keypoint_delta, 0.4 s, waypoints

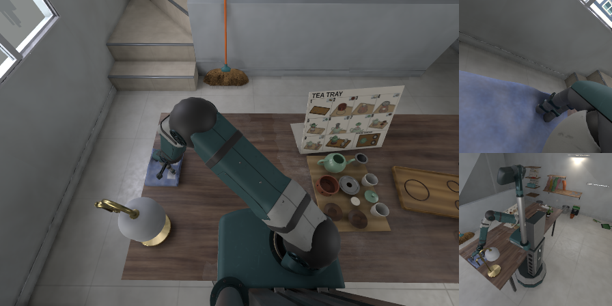R -299 823 408, 3 100 -1, -79 3 61, 96, tips 17 -8 122, 21 107 124, 4 106 125. Base. Head 0 60. Camera 848, 0 87 50, 100 0 0

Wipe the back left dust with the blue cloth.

R471503499501499500498500496t499501500i501500500m502500500 B500500500
